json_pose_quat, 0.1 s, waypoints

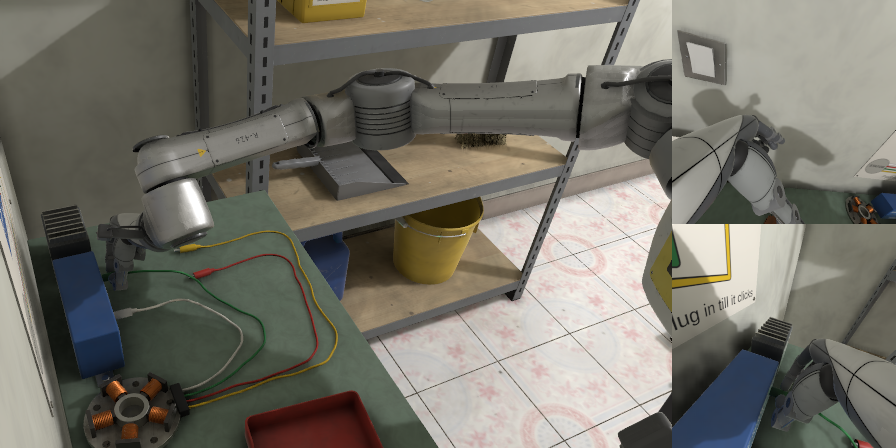R 839 -351 40, 35 8 -93, 24 -97 0, 1, tips 18 38 122, 19 62 123, 7 49 67, -11 47 59. L 607 260 341, 36 -65 -67, -86 -50 3, 104, tips 9 10 133, 25 -112 135, 6 -113 135, -11 -113 131. Camera 697 416 768, -20 -75 -63, -98 18 10
{"right": {"position": [0.839, -0.351, 0.040], "rotation": [0.019, -0.976, -0.118, -0.180], "gripper": 0.001, "thumb": [0.018, 0.038, 0.122], "index": [0.019, 0.062, 0.123], "middle": [0.007, 0.049, 0.067], "ring": [-0.011, 0.047, 0.059]}, "left": {"position": [0.607, 0.260, 0.341], "rotation": [0.216, 0.795, -0.450, 0.346], "gripper": 0.104, "thumb": [0.009, 0.010, 0.133], "index": [0.025, -0.112, 0.135], "middle": [0.006, -0.113, 0.135], "ring": [-0.011, -0.113, 0.131]}}

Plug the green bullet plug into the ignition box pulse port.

{"right": {"position": [0.839, -0.351, 0.041], "gripper": 0.000, "index": [0.019, 0.061, 0.123], "middle": [0.007, 0.048, 0.067]}, "left": {"position": [0.607, 0.259, 0.341]}}
